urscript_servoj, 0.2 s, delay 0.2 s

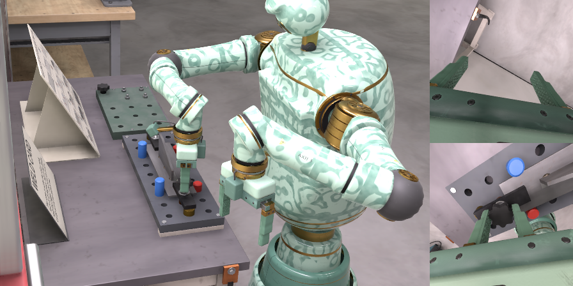R joints 96 2 -86 95 -133 116 69, 413 61 93, 1 -1 -100, -26 -96 1, 38. L joints 113 81 -84 118 150 -134 108, 390 400 196, -1 0 -100, -34 94 0, 110. Torso joints 275. Base. Camera 837 1432 965, -30 -83 -47, -95 31 6
servoj([1.6738, 0.0401, -1.4999, 1.6623, -2.3238, 2.0325, 1.2036]) # right
rq_move(168) # right
servoj([1.9705, 1.4214, -1.4694, 2.0552, 2.6257, -2.3401, 1.8797]) # left
rq_move(0) # left
set_torso([0.275])
set_base([0.000, 0.000, 0.0000])

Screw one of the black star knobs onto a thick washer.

servoj([1.5758, 0.0407, -1.4050, 1.6758, -2.4898, 2.1608, 1.8664]) # right
rq_move(255) # right
servoj([1.9699, 1.4206, -1.4698, 2.0552, 2.6248, -2.3393, 1.8797]) # left
set_base([0.000, 0.000, 0.0001])
